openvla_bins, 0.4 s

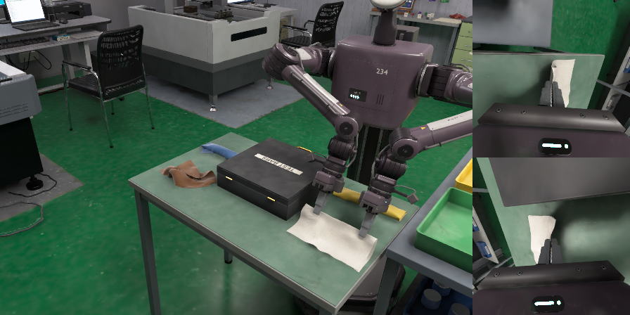R 255 165 1243, -32 94 13, 60 9 80, 2. L 369 217 1152, -32 94 13, -59 -9 -80, 2. Base. Camera 797, 1 -88 -48

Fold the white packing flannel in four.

140 133 145 116 123 137 3 140 133 146 117 123 136 2 128 128 128
